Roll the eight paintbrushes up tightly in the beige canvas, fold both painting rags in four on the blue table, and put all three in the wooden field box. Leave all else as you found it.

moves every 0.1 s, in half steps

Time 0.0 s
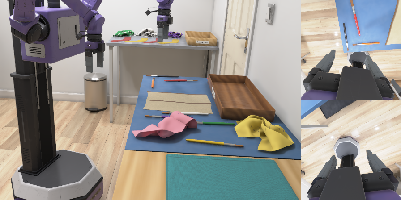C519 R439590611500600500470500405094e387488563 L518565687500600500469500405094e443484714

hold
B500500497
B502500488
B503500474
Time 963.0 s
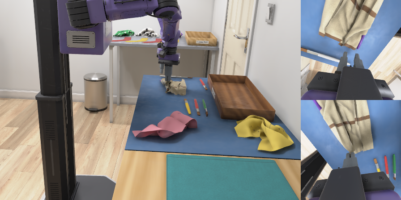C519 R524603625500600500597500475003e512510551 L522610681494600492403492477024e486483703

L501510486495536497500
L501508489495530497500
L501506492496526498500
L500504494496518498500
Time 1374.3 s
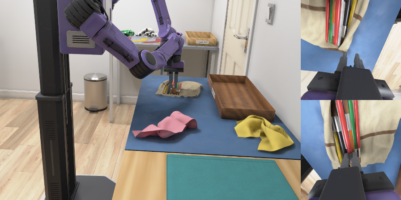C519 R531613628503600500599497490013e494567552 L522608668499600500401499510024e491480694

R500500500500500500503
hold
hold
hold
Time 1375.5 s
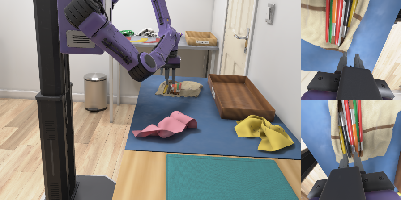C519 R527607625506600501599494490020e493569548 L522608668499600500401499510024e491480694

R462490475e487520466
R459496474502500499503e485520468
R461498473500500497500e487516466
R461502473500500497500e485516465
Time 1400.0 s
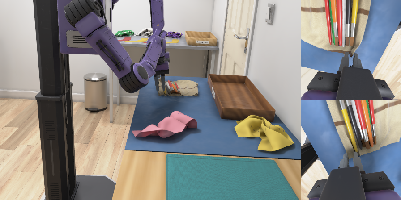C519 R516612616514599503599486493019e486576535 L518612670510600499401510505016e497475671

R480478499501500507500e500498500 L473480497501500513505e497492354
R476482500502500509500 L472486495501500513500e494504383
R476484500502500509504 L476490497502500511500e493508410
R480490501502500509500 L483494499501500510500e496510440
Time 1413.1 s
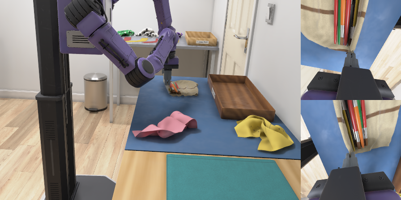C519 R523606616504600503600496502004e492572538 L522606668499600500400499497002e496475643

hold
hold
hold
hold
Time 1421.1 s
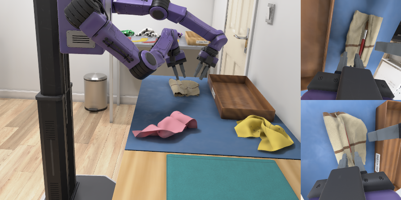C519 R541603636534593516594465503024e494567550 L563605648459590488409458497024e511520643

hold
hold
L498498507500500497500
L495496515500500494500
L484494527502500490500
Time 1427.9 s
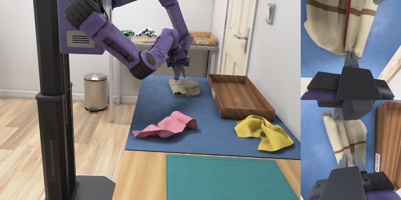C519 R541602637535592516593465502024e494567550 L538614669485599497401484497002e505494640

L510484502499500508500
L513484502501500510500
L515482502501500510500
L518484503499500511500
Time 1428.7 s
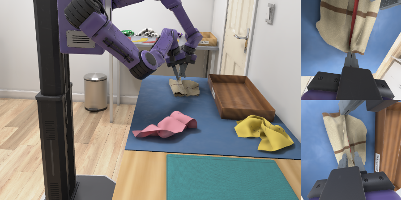C519 R541602637535592516593465502024e494567550 L544610670473596496404473497002e507498641

L518496503501500510500
L516496500499500508500
L511498501500500506500
Le505504512
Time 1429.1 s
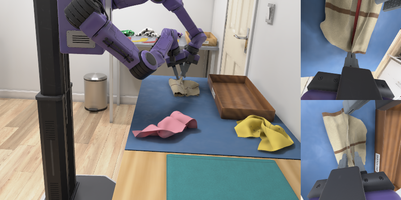C519 R541602637535592516593465502024e494567550 L546609671469595496405469497002e508501642

hold
hold
hold
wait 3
R501502504498500501500
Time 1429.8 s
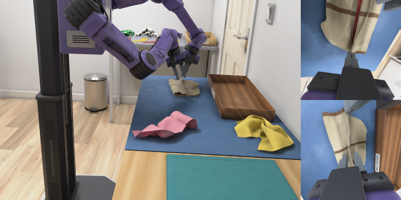C519 R541602637535592516593465502024e494567550 L547609671469595496405469497002e509501643

R502504509498500504500
R505508514497500505500
R504512517498502507500
R506516519497502508500
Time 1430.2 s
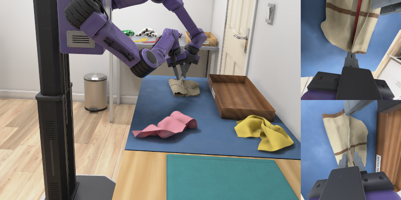C519 R542604638532594514594467503024e494566553 L547609671469595496405469497002e509501643

R503520519497502508497
R503522516497500508500
R503524513497500508500
R505526512497502508500e495494525
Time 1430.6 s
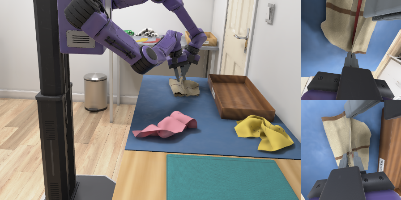C519 R543608641527595512596472503021e495564558 L546609671469595496405469497002e509501643

R505526509497502508500e495494525
R504522505e496496520
R504516502498500504500e498496513
R503510500
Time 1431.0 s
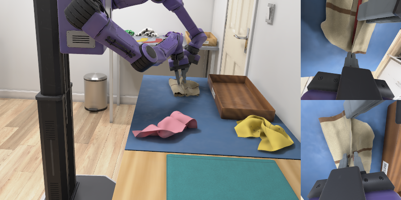C519 R544611643524597510597476502021e494563562 L547609671469595496405469497002e509501643

hold
hold
hold
hold
R499500498500500500496
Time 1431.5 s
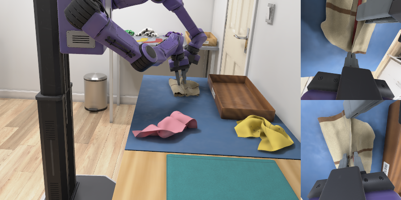C519 R544612643523597510597477502021e494563562 L546609671469595496405469497002e509501643

hold
R500500500500500500496
hold
R498500501500500500497
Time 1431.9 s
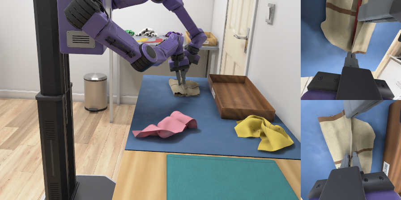C519 R544612643523597510597477502013e494563562 L547609671469595496405469497002e509501643

hold
R500500500500500500497
hold
R500498500500500500497
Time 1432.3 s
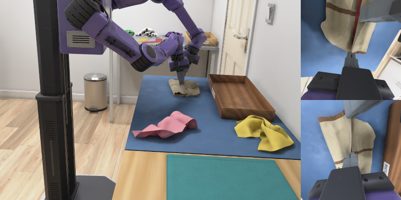C519 R544612643523597510597477502003e494563562 L546609671469595496405469497002e509501643

hold
hold
hold
hold
R500500500500500500505
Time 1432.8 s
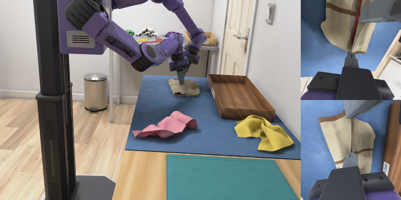C519 R543612643523597510597477502002e494563562 L546609671469595496405469497002e509501643

hold
hold
hold
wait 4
R502500499500500497500 L502502499
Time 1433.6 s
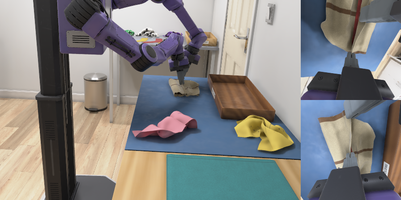C519 R543612643523597510597477502002e494563562 L547609671469595496405469497002e509501643

R506498498 L503504500
R509496498500500494500 L504508499
R511494498501500492500 L506510500
R513494499502500490500 L507510499
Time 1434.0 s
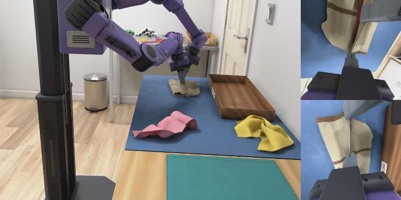C519 R545611642526596510596473502002e494563561 L547611671469595496405469497002e509502644

R514492498504498489500 L507510499
R514492498504498489500 L507510499
R513492497502498490500 L506512500
R511494498502500490500 L506510500
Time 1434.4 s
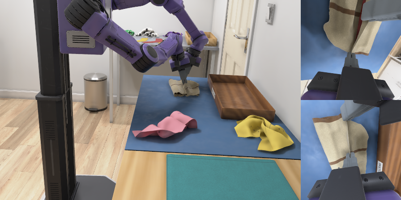C519 R547610642532594512595467503002e495563559 L548612671469595496405469497002e510504644

R510496499 L504508502500500500508
R506498500500500494500 L506504500
R503498500 L506502500500500500508
L506500500
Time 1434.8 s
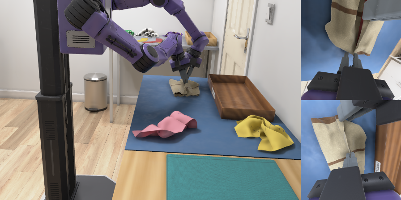C519 R548610642535593512594465503002e495563559 L549613671469595496405469497017e510505645

L506500500
hold
hold
hold
hold
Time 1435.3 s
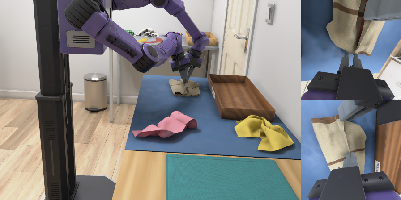C519 R548610642535593512593465503002e496562558 L550613671469595496405469497017e510506645

L502494499
L504488499500500503503
R500498500500500497500 L513474499498500504500
R499498498500500494500 L521466497497500505500
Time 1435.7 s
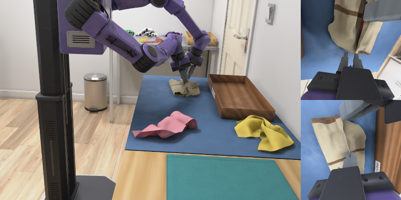C519 R548610642535593512593464503002e496562558 L551611671468595496405468497020e510506645

R499498498502500493500 L533468492497498508500
R497500500502500493500e495510494 L539476484495498510500
R498498501e495510497 L542486472495498510500
R500498500500500494500 L541492462494498508503
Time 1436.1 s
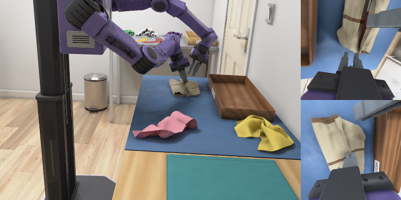C519 R548609642539591513592461502002e495564557 L558607668463592493407462497020e511511646

R498498501500498494500 L536496456494498508500
R497498500501498492500 L530498450494496508500
L521500445e502548496
R499498498502500493500 L515502442494498502500e497536487
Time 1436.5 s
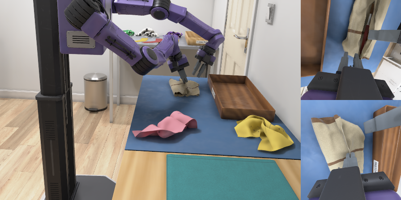C519 R548609642542590514590457503002e495565556 L563606659459590489409458497023e512520647

R499498498502500493500 L508506440493498501500
R499498498502500493500 L507508441
R498498501500500494500 L504510444494498500500
R498498501500500494500 L502510448496498501500
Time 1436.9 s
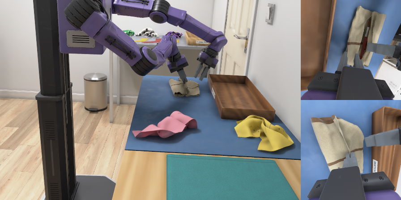C519 R548609642545588515589454502002e495565555 L564608650459590486409458497023e511524644

R498498501500498494500 L500508457
L499506472497498500500
L500504484
hold
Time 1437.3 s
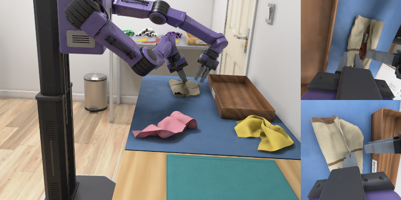C519 R547609642547587515588452503002e495565554 L564609645459590484409458497023e511525643

L500500497
hold
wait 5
L500504500502500499500
L500508497503502497500
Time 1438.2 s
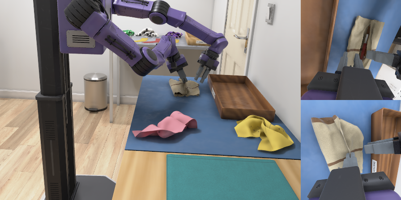C519 R547609642547587515588452503002e495565554 L564609645459590484409458497023e511525643

L499514496505502496500
L498518494506502495503
L496522495507502496500
L496524495507502496500
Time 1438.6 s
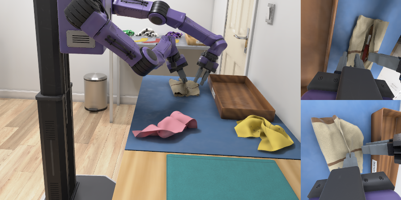C519 R547609642547587515588452503002e495565554 L564612644461591488408460497026e510526641

L495524494507504496500
L495522497
L495520497505502496500
L496516498505502496500
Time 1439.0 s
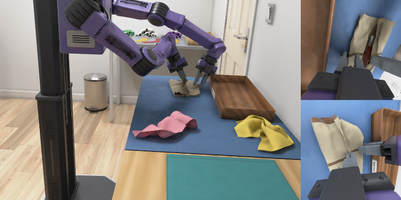C519 R547609642547587515588452503002e495565554 L563616643463592492407462497026e509527639

hold
hold
hold
L498500501500500500495
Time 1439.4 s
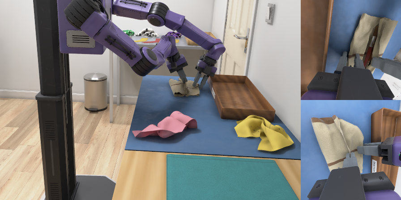C519 R547609642547587515588452503002e495565554 L563617643463593493407463497024e509527637

hold
L497500500500500500495
L497500500
L494500500500500500495
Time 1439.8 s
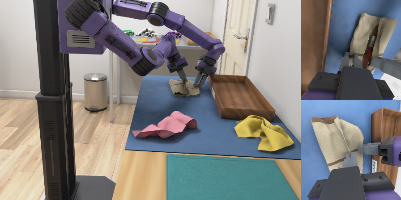C519 R547609642547587515588452503002e495565554 L562617643463593493407463497011e509527637

hold
L494500500500500500497
hold
L497502500500500500497
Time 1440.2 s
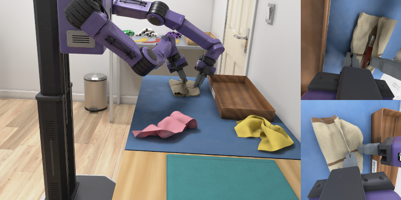C519 R547609642547587515588452503002e495565554 L562617643464593493407463497003e509526636

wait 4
L500500500500500500505
L500498500
L500496500498500501500
R500500500500500497500 L500492500496498501500
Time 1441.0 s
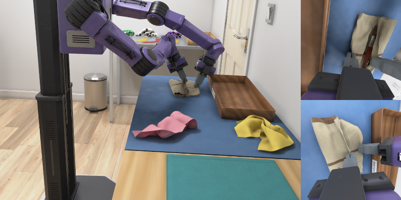C519 R547609642547587515588452503002e495565554 L562617643463593493407463497003e509526636

L500486500
R499500498500500494500 L500480500493496501500
R499498498500500494500 L500476500491496502500
R497498500500500494500 L502474499489496502500
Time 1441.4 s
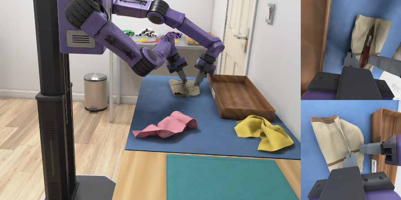C519 R547609642549586515587450503002e495565554 L562614643463592489407462497003e509524637

R498498501500500494500 L500474500489496502500
R496498501499500493500 L499474498489496502500
L497474500490496504500
R496498498499500493500 L492474499491496505500
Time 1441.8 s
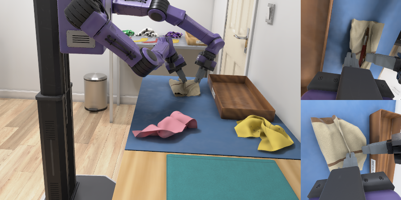C519 R547608642552584515585447503002e495565553 L562610643462591482408461497003e510521638

R497498500e494508500 L489476499491496505500
R496498501499500493500 L486476499491496505500
R496498501499500493500 L482478500491496505500
R494498500499500493500 L482476500493496504500
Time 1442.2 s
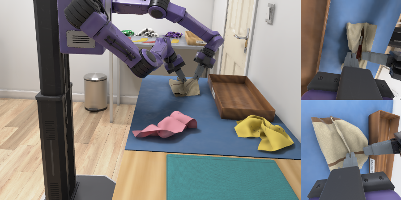C519 R546608642555582515583444503002e494567553 L560606643460589476409459497003e509518637

R494498500500500494500 L479478500493496504500
R493498498500500494500 L480476499493498504500
R492500499502500493500 L482478500493498504500
R492500499501500492500 L484476500494498502500e496468501
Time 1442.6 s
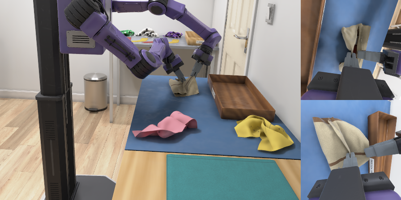C519 R545608642557580515581442503002e494567552 L557602643459587472410457497003e509513636

R492500499501500492500 L482478500494498502500e497468503
R490498501501498492500 L484478500494498502500e497468505
R489498499 L484482500e497472505
R492498499500500494500 L489486499497498503500e498478507
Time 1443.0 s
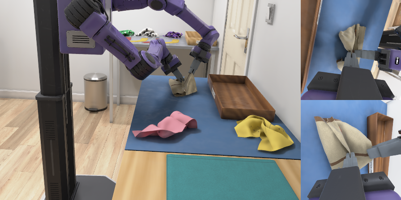C519 R544608642561577516578437503002e493568551 L553599643459585468410456498003e508508636

R494500500 L492490499
R497500500500500497500
L497496500
hold
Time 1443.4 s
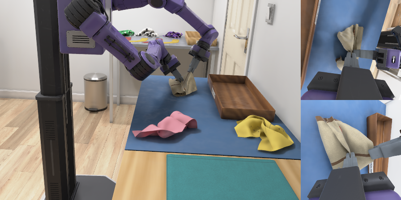C519 R543608642563576516577436503002e493568551 L552597643458585468411455497003e508506637

hold
hold
hold
hold
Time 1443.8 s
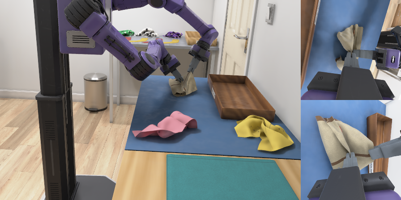C519 R543608642563576516577436503002e493568551 L552597643458585468411455497003e508506637

hold
hold
hold
hold
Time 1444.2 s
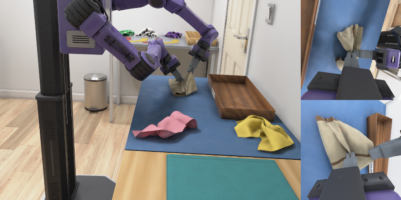C519 R543608642563576516577436503002e493568551 L552597643458585468411455497003e508506637

hold
hold
L497498500
L496496501
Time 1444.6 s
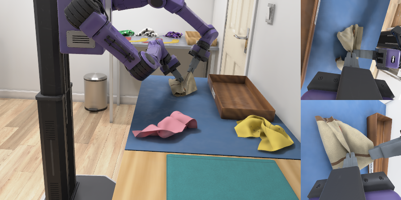C519 R543608642563576516577436503002e493568551 L552597643458585468411455497003e508506637

R498500501500500497500e509492498 L493494501
Re513488497 L490492501497500500500
R500500500499500496500 L487492498e497482503
R499500498500500497500 L486490499e497476505
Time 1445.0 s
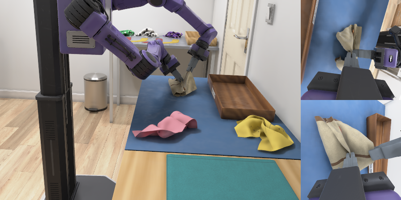C519 R543608642564575516576435503002e495567550 L551596643459585467411455498003e507504636

R499500498500500497500 L486490499498498501500e497476508
R499500498500500497500 L487490501e498478510
R497500500500500497500 L487490501e497478508
R497500500500500497500 L486490499498500501500e497478508
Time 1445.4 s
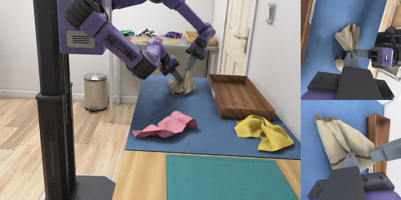C519 R543608642565574516575434503002e495567550 L548595643459584466411455497003e507500637

R493502501502498496500 L487490501498500501500e497480508
R489502499500498494500e506494495 L486490499e497484505
R486500499e510490494 L489488499497500503500
R484500500502500496500e512488495 L487488498
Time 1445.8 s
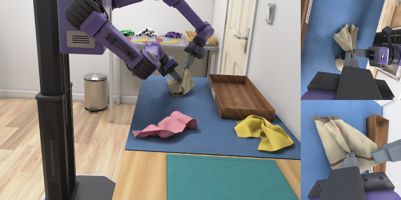C519 R541608642567572517573432504002e495566549 L546593643458584465411454498003e506497638

R484500500502500496500e509490495 L487488501
R484502500 L487488501500498503500
R484500500500498497500 L487490501
R486500499499498496500 L486490499
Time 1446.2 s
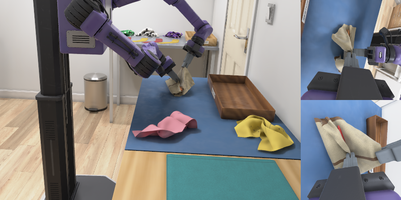C519 R539608642568571518572430503002e496565548 L544591643457583464412454497003e505495638

R486502499499500496500 L489490499500500503500e495484507
R486502499 L489490499e496482511
R487500501500500497500e506494500 L490492501e498484515
R490500501500500497500e511486501 L493494501e498488510
